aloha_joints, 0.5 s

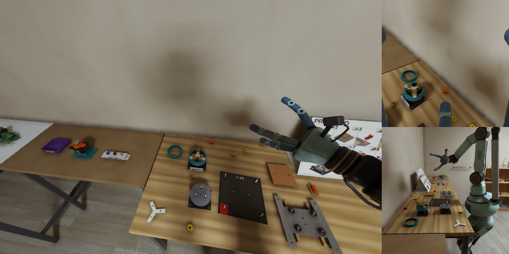R joints 45 -16 143 98 86 -25, 364 -20 401, 80 59 -7, 55 -78 -31, 142, tips 0 -82 147, 71 41 147, -71 41 147. Torso joints 215. Base. Camera 62 208 669, 73 0 -68, 0 -100 0
[0.792, -0.274, 2.489, 1.715, 1.499, -0.443, 1.00, 0.000, -0.082, 0.147, 0.071, 0.041, 0.147, -0.071, 0.041, 0.147, 0.215, 0.000, 0.000, 0.000]

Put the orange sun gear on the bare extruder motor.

[0.792, -0.271, 2.487, 1.715, 1.499, -0.443, 1.00, 0.000, -0.082, 0.147, 0.071, 0.041, 0.147, -0.071, 0.041, 0.147, 0.215, 0.009, -0.005, 0.017]
